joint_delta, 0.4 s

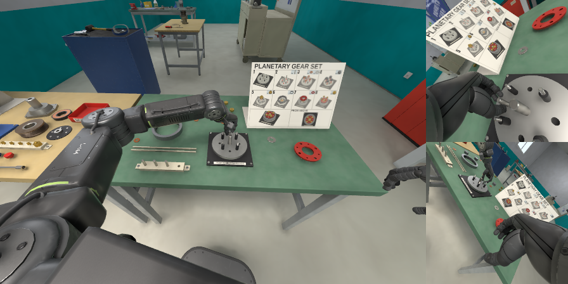R joints 58 111 -47 132 114 -55 -12, 353 -341 190, 0 0 -100, 82 58 0, 40, tips 13 13 105, 18 66 105, 3 65 105, -10 66 102, -23 68 92. L joints 78 36 -82 97 59 -61 38, 586 75 67, 1 0 -100, -89 45 -1, 15, tips 12 -25 105, 19 -53 106, 5 -53 106, -9 -34 53, -19 -34 47. Torso joints 645. Base. Head 16 47. Camera 129 20 494, 65 18 -74, 27 -96 0

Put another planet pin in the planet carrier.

R500500500500500500500501t500500500i500500500m500500500r500500500l500500500 L505500503502505494499499t500500499i500500500r500500502l501500502
